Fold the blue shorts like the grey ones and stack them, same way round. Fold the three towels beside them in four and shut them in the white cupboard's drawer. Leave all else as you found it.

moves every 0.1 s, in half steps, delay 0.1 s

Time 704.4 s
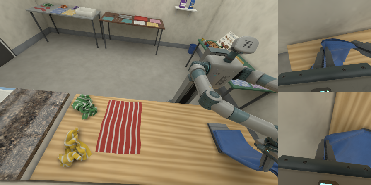C550 R703672256522584450506550586006e622619344 L734672254480592466402484513007e803607343

R500502538492500499500 L502502539491500501500
R500504544489500501500e472498508 L501504542489500501500
R500506546489500501500e472494510 L502506545489500501500
R502504545489500501500e477498507 L501504542491500501500
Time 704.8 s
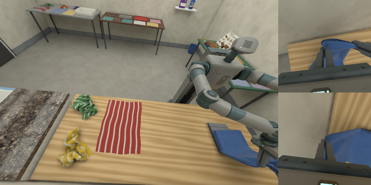C550 R704673262522581446506554584006e618619345 L734673259480590461402484514007e808605345

R502504539492500499500e479504506 L500504540494500500500
R502504532494500500500e486506504 L500504534494500500500
R500504525e491502503 L498502525
Re496506501 L499500516
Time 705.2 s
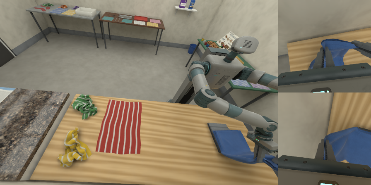C550 R704674267522579442506558581006e614618347 L735674265480588457402485514007e813603348

R498498508498500499500
hold
R499498504
hold
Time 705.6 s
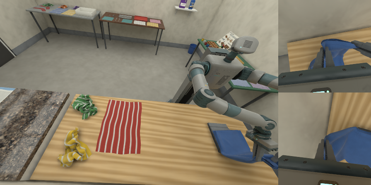C550 R704674268522578442506559581006e613619347 L735674266480588456402485515007e814603349

hold
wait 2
B496500500
B485500500
B470500500
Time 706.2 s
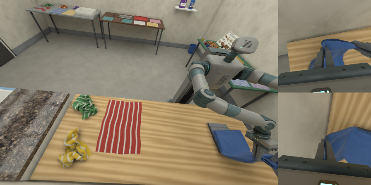C550 R704674269522578442506558581006e613619347 L735675267480588457402485515007e814603349

B456500500
B446500501
B441500501
B443500500
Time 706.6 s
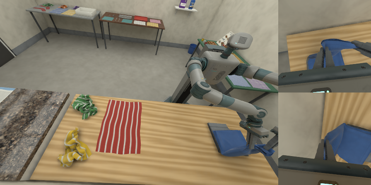C550 R706673289522578441506559581006e614618364 L736674287480588456402485515007e816603366

B451500500
B463500500
B478500500
hold
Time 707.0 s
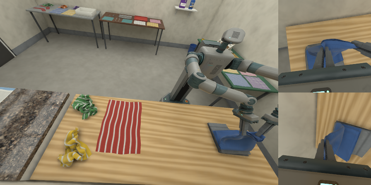C550 R707673308522578441506559581006e616619385 L737674305480588456402485515007e816603387

hold
hold
hold
hold
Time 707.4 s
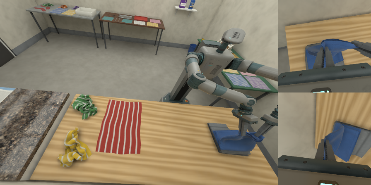C550 R707675307522578442506558581006e616619387 L737675305480588457402485514007e816604389

hold
hold
hold
hold
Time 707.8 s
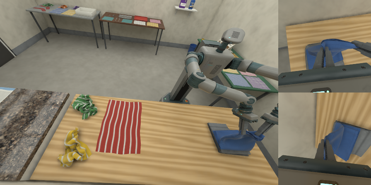C550 R707674309522578442506559581006e616619387 L737674307480588456402485515007e817603389

hold
hold
R499496504 L499496504
hold
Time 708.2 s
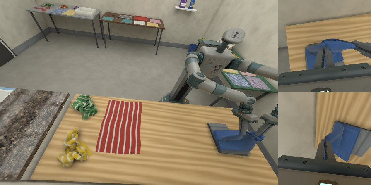C550 R707674309522578442506559581006e616619387 L737674306480588457402485515007e817603389

hold
hold
hold
hold
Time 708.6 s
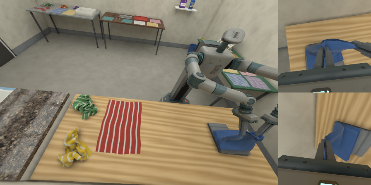C550 R707674308522578442506559581006e616619387 L737674306480588457402485515007e817603389

hold
hold
hold
R497496491498500499500 L499496491
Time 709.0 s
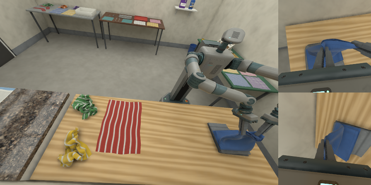C550 R707674309522578442506559581006e616619387 L737674306480588457402485515007e817603389

R497496476 L497494476498500499500
R496496454496500501500 L496494454496500501500
R495496437494500500500 L495494439494500500500
R492496428491500501500 L494494429491500501500
